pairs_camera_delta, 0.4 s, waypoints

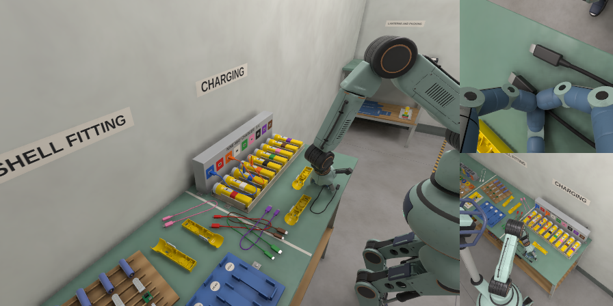R 410 133 1023, 41 49 77, -56 80 -21, 1, tips 0 -8 130, 8 4 132, -8 4 131. Base. Camera 679, -4 -85 -53

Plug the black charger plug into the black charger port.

position x=+0 y=-18 z=-12 rotation rx=+0.1 ry=+0.0 rz=-0.1 grip=-1 thumb thumb_x=+0 thumb_y=+6 thumb_z=-3 index index_x=-11 index_y=-5 index_z=-7 middle middle_x=+11 middle_y=-5 middle_z=-7 | base forward=+0 left=+0 turn_left=+0.0
